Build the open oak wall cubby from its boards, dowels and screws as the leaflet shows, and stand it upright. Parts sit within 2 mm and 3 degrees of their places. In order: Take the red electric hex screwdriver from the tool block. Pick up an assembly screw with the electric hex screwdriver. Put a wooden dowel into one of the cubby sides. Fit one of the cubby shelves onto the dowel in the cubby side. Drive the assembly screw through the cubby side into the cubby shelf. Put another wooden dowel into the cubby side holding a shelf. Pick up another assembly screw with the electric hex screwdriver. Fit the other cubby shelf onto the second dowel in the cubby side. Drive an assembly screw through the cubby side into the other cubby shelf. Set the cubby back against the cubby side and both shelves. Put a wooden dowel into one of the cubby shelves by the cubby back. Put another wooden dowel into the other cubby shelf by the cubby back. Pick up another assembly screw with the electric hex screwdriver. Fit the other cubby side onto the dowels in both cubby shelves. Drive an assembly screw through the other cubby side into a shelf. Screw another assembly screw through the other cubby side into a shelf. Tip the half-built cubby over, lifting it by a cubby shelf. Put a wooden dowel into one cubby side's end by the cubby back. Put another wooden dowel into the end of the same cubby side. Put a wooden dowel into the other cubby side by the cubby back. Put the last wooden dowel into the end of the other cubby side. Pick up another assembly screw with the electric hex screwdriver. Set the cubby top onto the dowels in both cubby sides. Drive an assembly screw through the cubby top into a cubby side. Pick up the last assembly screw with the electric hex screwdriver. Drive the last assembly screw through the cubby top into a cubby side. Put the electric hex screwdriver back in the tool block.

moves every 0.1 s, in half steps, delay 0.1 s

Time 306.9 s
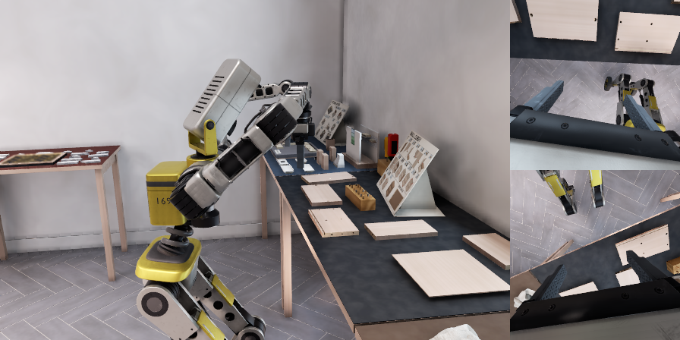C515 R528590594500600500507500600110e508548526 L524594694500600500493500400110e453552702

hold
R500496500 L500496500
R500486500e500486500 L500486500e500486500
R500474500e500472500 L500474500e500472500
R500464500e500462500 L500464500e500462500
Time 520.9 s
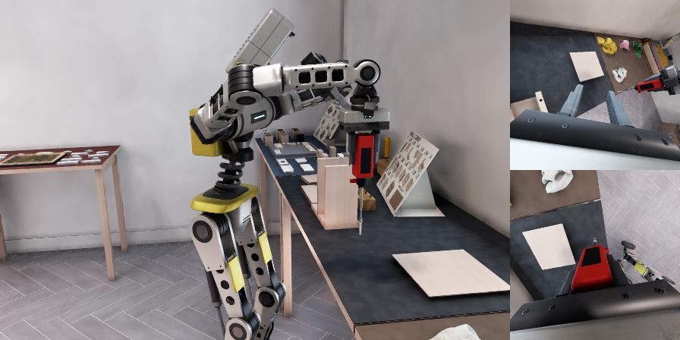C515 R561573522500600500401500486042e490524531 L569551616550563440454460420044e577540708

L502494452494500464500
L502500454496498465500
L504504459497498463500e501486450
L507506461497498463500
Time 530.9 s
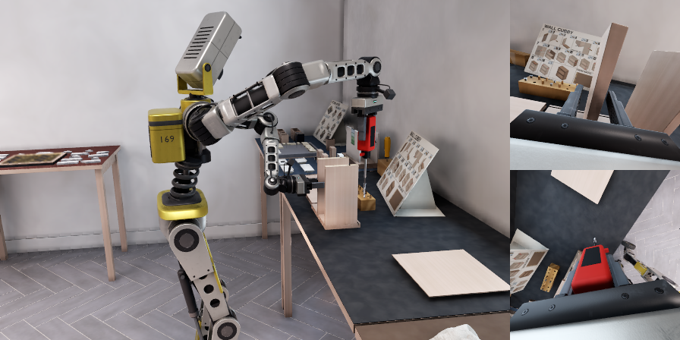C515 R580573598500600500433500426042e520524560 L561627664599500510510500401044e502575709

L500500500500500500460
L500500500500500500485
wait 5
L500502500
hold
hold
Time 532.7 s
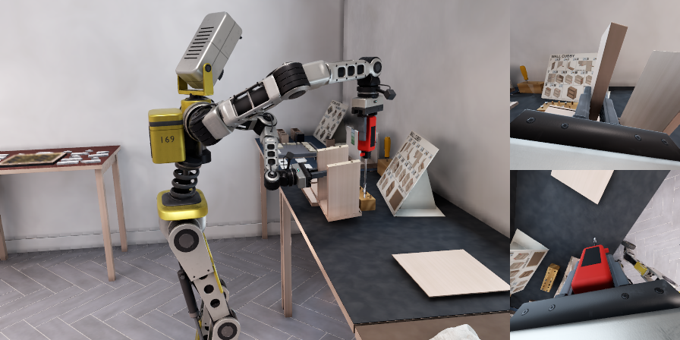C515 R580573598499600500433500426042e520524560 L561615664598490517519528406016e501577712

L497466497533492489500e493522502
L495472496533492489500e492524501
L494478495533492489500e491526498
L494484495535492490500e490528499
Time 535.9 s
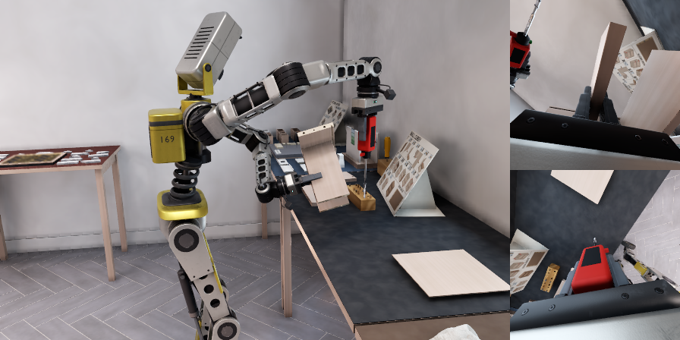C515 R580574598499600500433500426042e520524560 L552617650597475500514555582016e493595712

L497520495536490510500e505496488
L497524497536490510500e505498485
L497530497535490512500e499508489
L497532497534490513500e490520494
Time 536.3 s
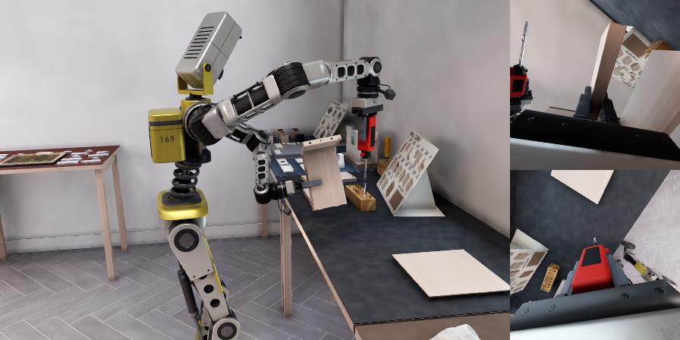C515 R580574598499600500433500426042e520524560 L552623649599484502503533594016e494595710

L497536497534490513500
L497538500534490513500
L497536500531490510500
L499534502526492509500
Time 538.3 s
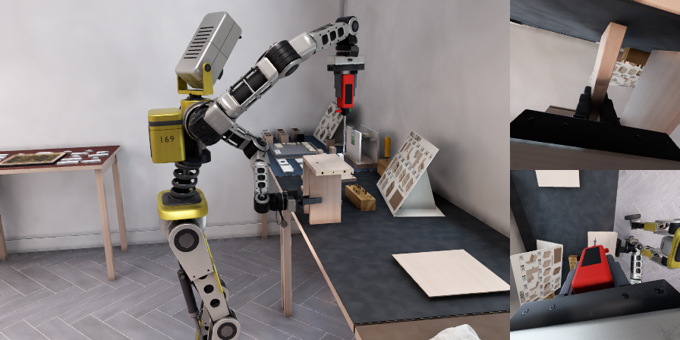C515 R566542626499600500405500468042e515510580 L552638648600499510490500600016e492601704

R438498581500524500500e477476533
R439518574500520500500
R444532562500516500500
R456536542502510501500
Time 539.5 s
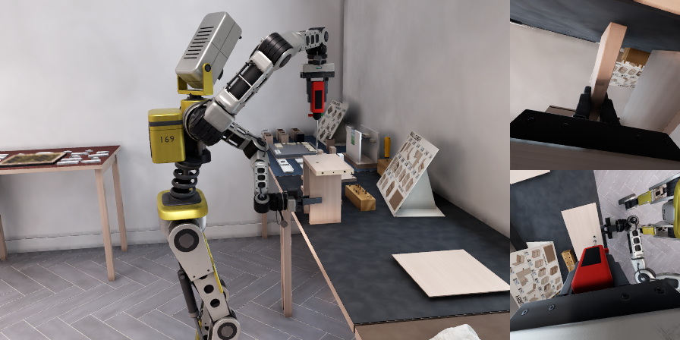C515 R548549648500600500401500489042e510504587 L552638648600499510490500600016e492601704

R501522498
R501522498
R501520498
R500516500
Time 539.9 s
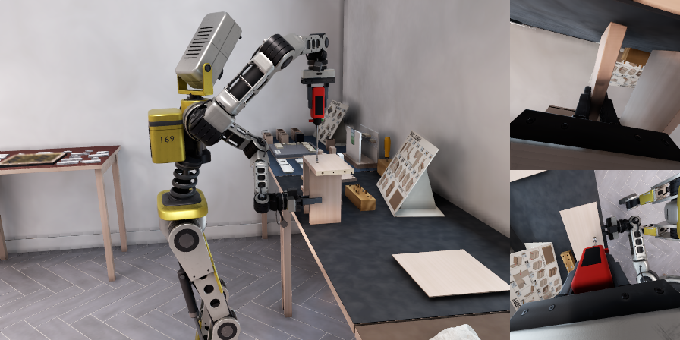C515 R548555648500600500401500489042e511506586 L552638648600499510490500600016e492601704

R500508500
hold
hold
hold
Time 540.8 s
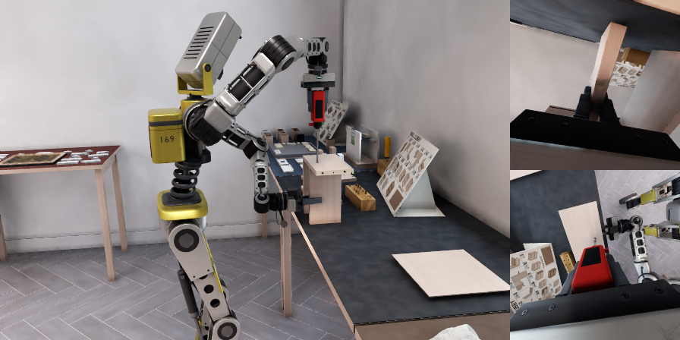C515 R548558648500600500401500489042e512506586 L552638648600499510490500600016e492601704

R497506500
hold
hold
R500496500
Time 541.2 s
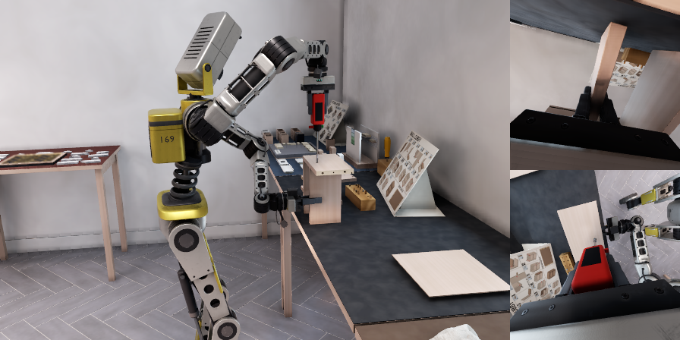C515 R548560648500600500401500489042e512507585 L552638648600499510490500600016e492601704

hold
hold
R500500500
R500506500
R500512500
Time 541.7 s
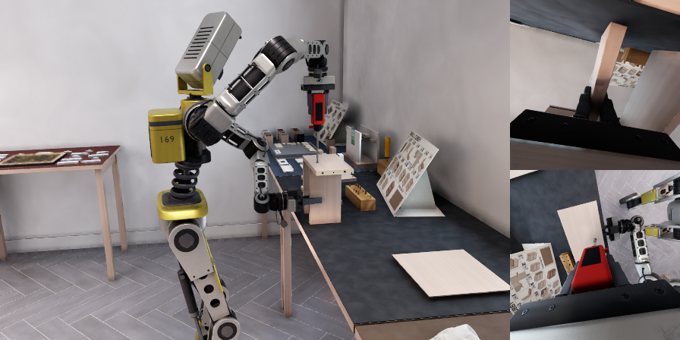C515 R548560648500600500401500489042e512507585 L552638648600499510490500600016e492601704

R500516500
R500520500
R498522499
R500524500
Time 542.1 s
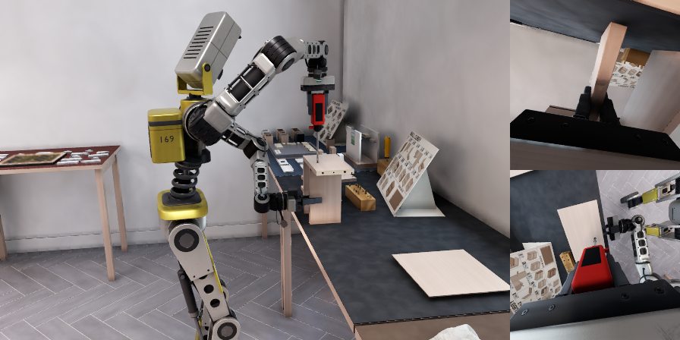C515 R548560648501600501401501488042e513507585 L552638648600499510490500600016e492601704

hold
R501524498
hold
R501524498
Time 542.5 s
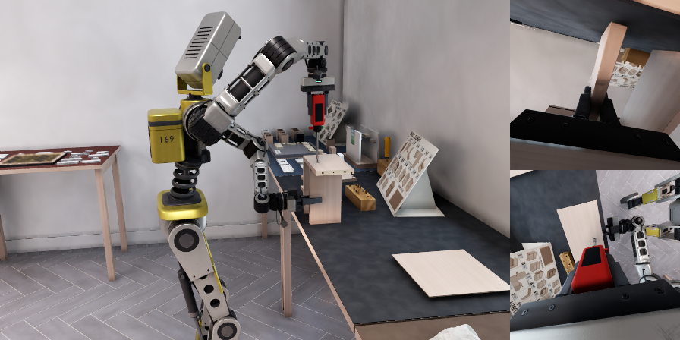C515 R548560648500600500401500488042e513507585 L552638648600499510490500600016e492601704

hold
R502524501
hold
R500524500
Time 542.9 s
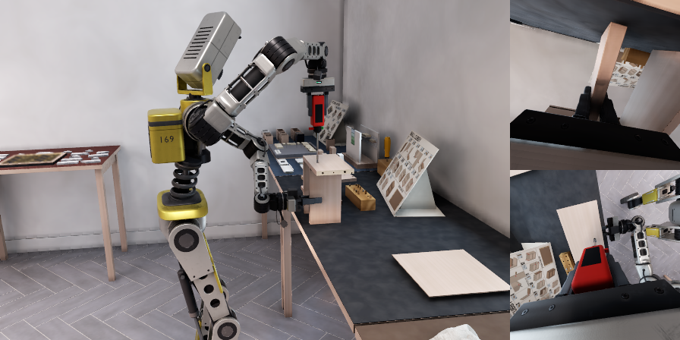C515 R548561648500600500401500488042e513507585 L552638648600499509491500600016e492601704

hold
R501524498
hold
R503522500
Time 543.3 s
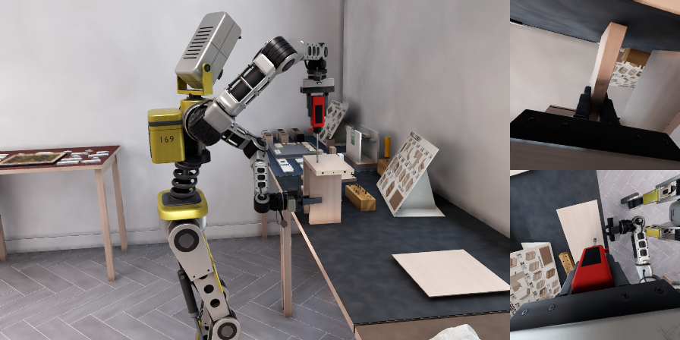C515 R548562648500600500401500487042e513507585 L552638648600499509491500600016e492601704

R503522500
R500522500
R500522500
R501522498
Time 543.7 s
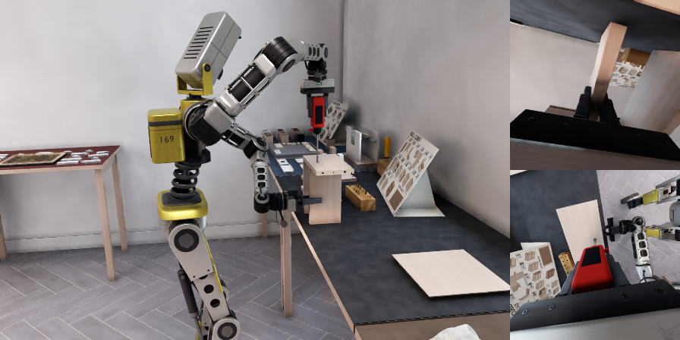C515 R548562648501600500401501487042e513508585 L552638648600499509491500600016e492601704

hold
R503522500
hold
R500522500
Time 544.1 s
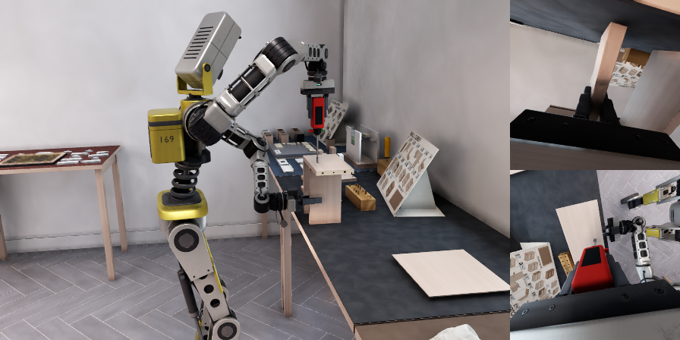C515 R548563648500600500401500487042e513508585 L552638648600499509491500600016e492601704

hold
R501522498
hold
R503522500
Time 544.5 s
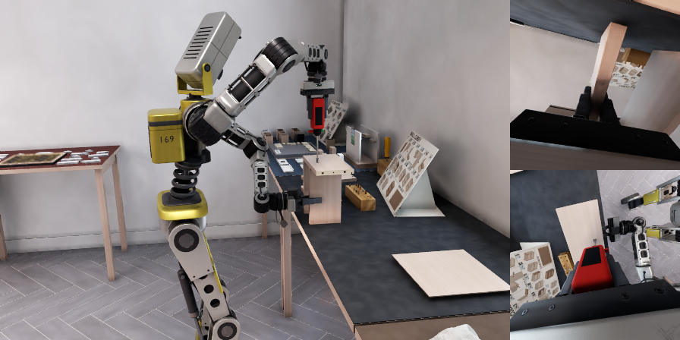C515 R548563648500600500401500487042e513508585 L552638648600499509491500600016e492601705

hold
R500522500
R500522500
R501522498
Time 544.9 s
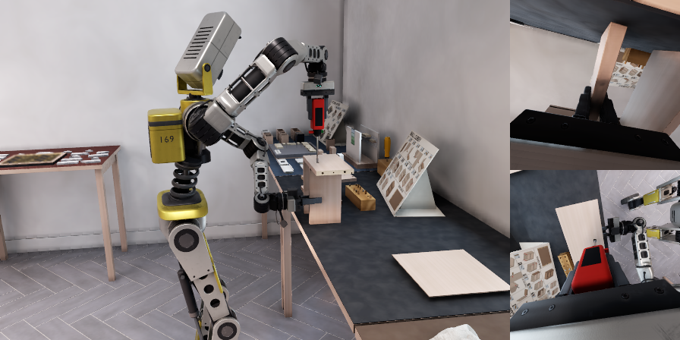C515 R548564648500600500401500486042e514508585 L552638648600499508492500600016e492600705

R503522500
R503524500
hold
hold
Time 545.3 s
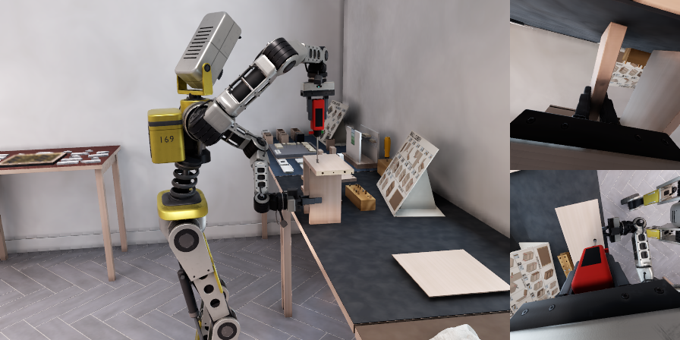C515 R548565648500600500401500486042e514508585 L552638648600499508492500600016e492600705

R501524498
hold
hold
R502524501
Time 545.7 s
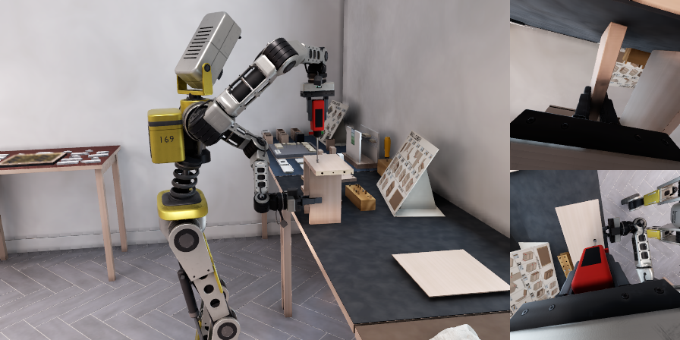C515 R548565648500600500401500486042e514508584 L552638648600499508492500600016e492600705

hold
R503524500
R503524500502508501500 L497502503501494498500
hold
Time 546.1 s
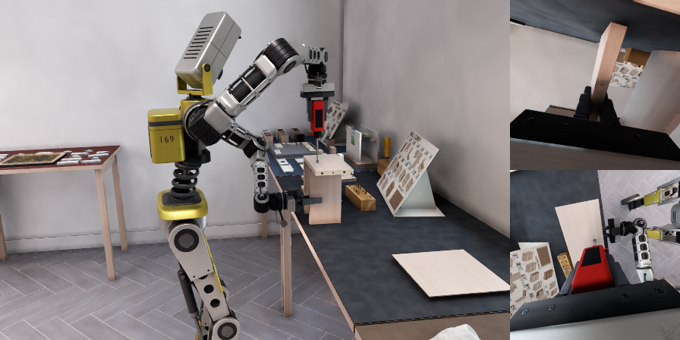C515 R548566648500600500401500486042e514509585 L552638648600499507493500600016e492600705

hold
R502522501
R502522501
R503524500
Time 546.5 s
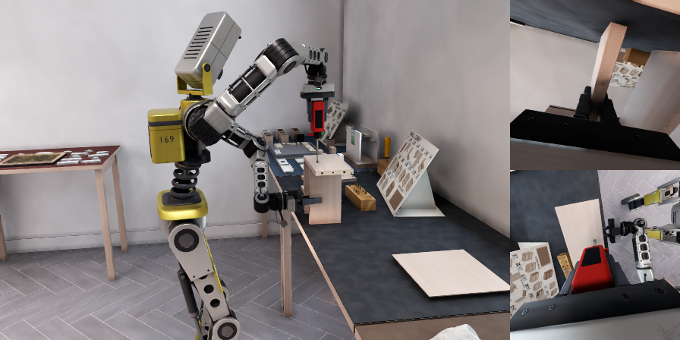C515 R548566648500600500401500486042e514509584 L552638648600499507493500600016e492600705

hold
hold
R502522501
R502522501
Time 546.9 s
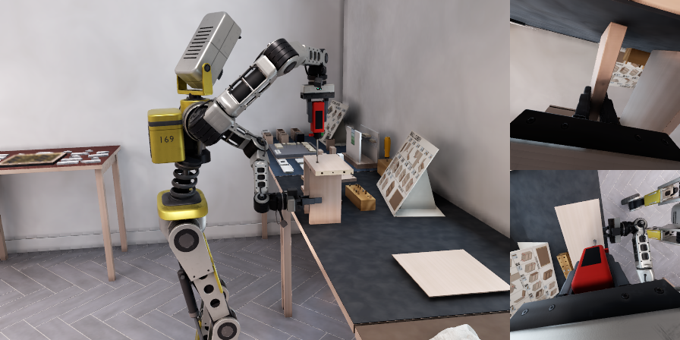C515 R548567648500600500401500485042e514509584 L552638648600499507493500600016e492600705

R502522501
R502524501
hold
hold
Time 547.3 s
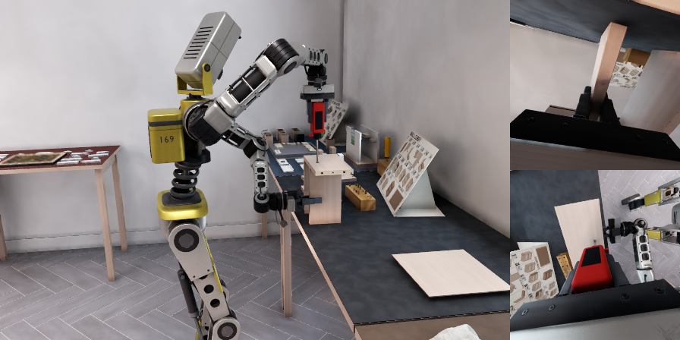C515 R548567648500600500401500485042e514509584 L552638648600499507493500600016e492600705

R503522500
R503524500
hold
hold
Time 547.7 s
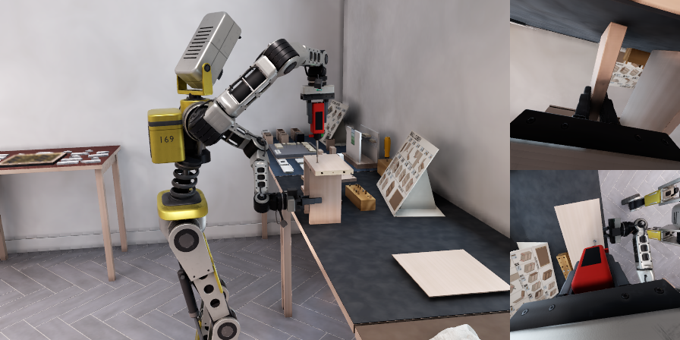C515 R548567648500600500401500485042e514509584 L552638648600499507493500600016e492600705

R502524501
hold
hold
R503524500
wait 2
R502498501502506501500
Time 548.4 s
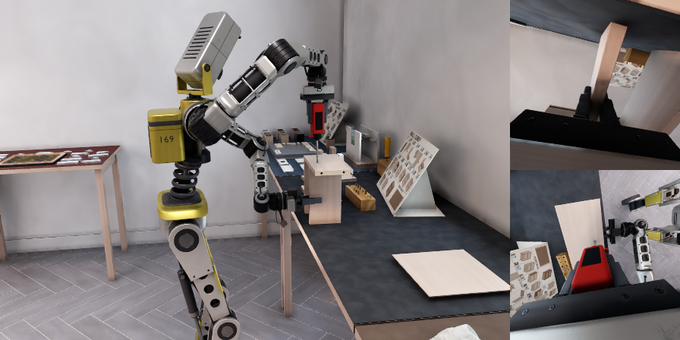C515 R548568648500600500401500484042e514509584 L552638648600499507493500600016e492600705

R501472496500502500500
R505454473501502498500
R511444444
R518474418 L497502500
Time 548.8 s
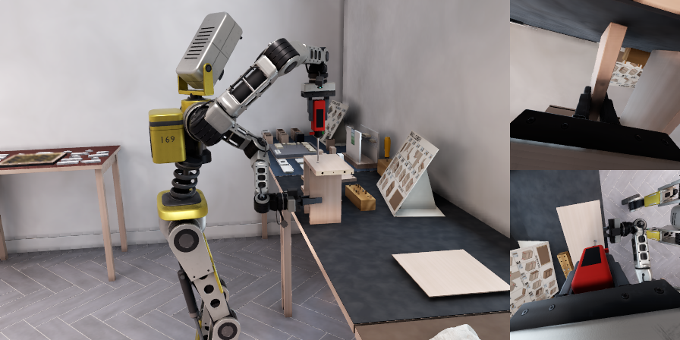C515 R549563646501600501401501484042e513508582 L552638649600499509491500600016e492601704

R525496403
R524500399
R521500405
R517498428
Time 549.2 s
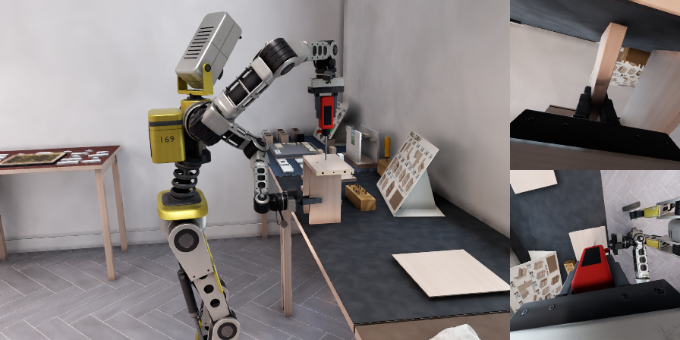C515 R553560626501600501401501484042e511509566 L552638649599499510490500599016e492601704

R512500452
R505500478
R501498493
R500498500
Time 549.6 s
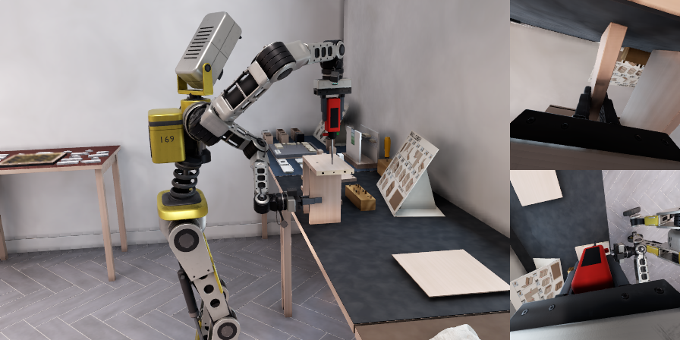C515 R556560614501600501401501484042e510511558 L552638649599498510490500599016e491601704

hold
hold
hold
hold
R502498501
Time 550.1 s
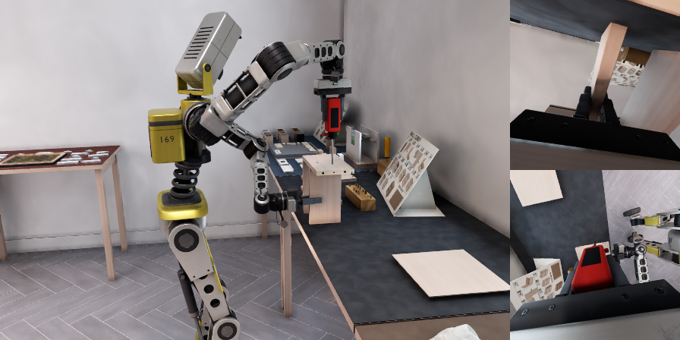C515 R556560614501600500401501484042e510511558 L552638649599498510490500599016e491601704

hold
hold
hold
hold
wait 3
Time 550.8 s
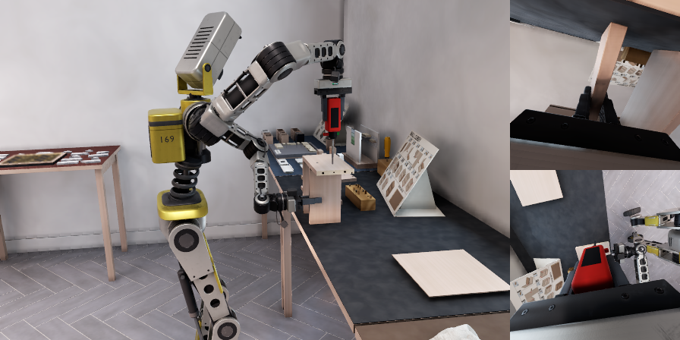C515 R556560614501600500401501484042e510511558 L552638649599498510490500599016e491601704

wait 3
L498486499498502499500
L500470497494504498500
L503452500484504491500
L504446501477506483500
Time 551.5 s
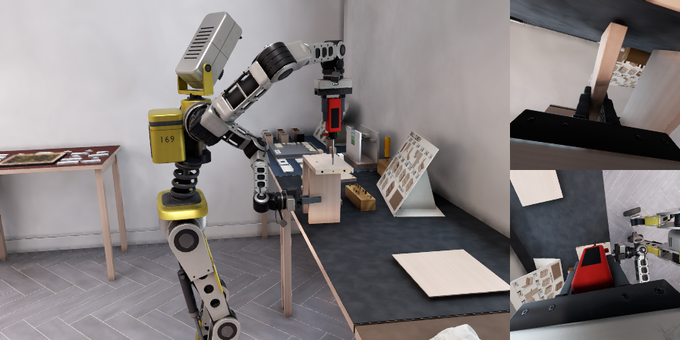C515 R557560614501600500401501484042e510511558 L551637648600499509491503600016e492600705

L503450500476508479500
R497498500 L503452500473510479500e505486515
L502454501472510481500e504488514
L502456504473510482500e501492514
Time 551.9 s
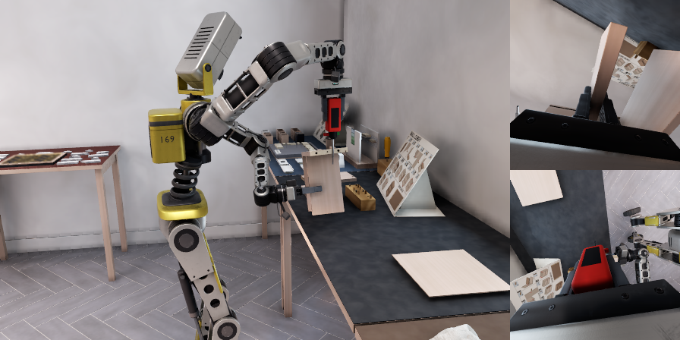C515 R556560614501600500401501484042e510511558 L552627649599489504499525597016e492598709

L502462504473510482500e500496513
L503468503473510482500e498498509
L503474503473508485500e498500506
L502478504473508485500e496502505
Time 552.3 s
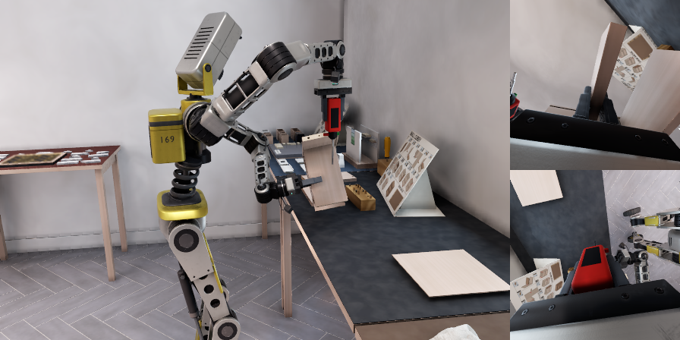C515 R556560614501600500401501484042e510511558 L552619649598478501510548587016e492597712

L502480504473510485500e496504505
L503482505472510486500e496504505
L503484508472510486500e496506502
L503486508474508488500e496506502
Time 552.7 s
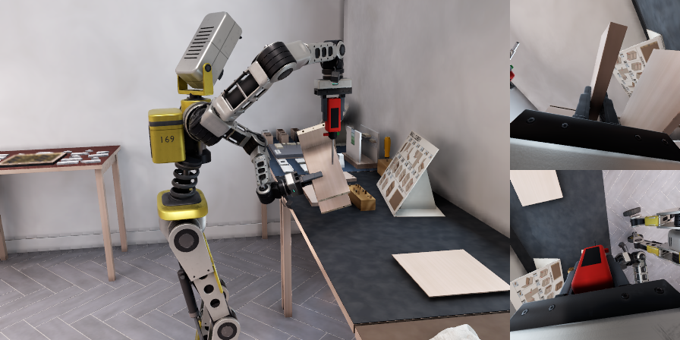C515 R556560614501600500401501484042e510511558 L553616651595470501521567571016e491599713

L503488508474508488500e496506499
L503488508474510488500e496506499
L503486508472510489500e497504500
L503486508474508491500e497506500
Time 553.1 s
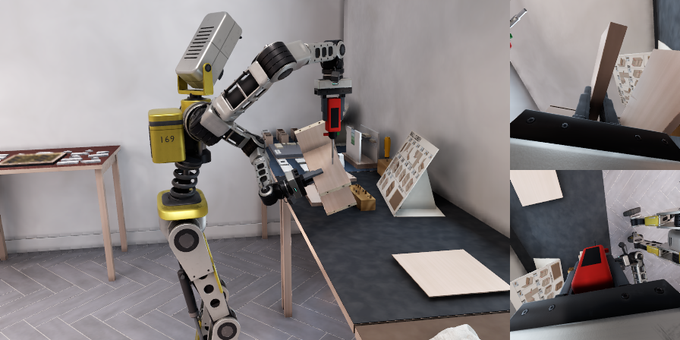C515 R556560614501600500401501484042e510511558 L554614653593463503531581549016e489601713

L503488508474508491500e496506499
L505488510472510489500e497504500
L505486510471510491500e497502500
L504488511472508492500e497504500
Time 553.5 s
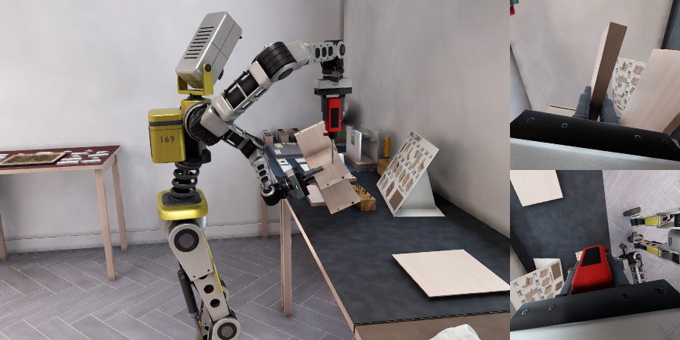C515 R556560614501600500401501484042e510511558 L555612655591459506538589524016e488602713

L502488510472508492500e497504500
L505488510471508494500e497504500
L505486510470510492500e499502502
L505490510471510494500e497502503
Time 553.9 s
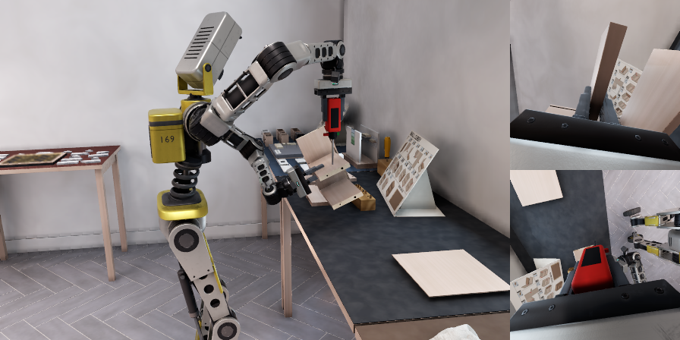C515 R556560614501600500401501484042e510511558 L556611657591459511541591498016e487604714

L505490510470508495500e497502503
L505488510470508495500e497502503
L503488508470510495500e496502505
L503490508470510495500e495500506
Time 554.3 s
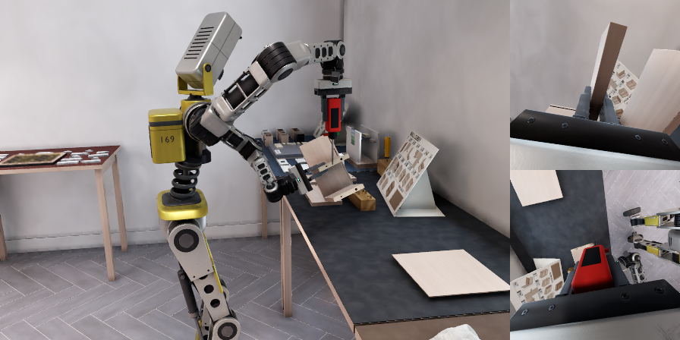C515 R556560614501600500401501484042e510511558 L558610659591462516541586470016e486605714

L505490510469508497500e496500507
L505490510470508498500e496502507
L503490508470510498500e495502509
L503492508467510498500e495502509
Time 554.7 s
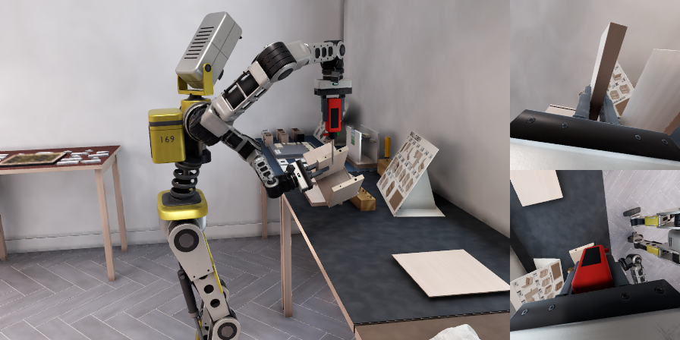C515 R556560614501600500401501484042e510511558 L559609661593467518538575445016e484605716

L502496507466508500500e493502508
L503496505469508499500
L505500504469508499500
L503506505467508501500
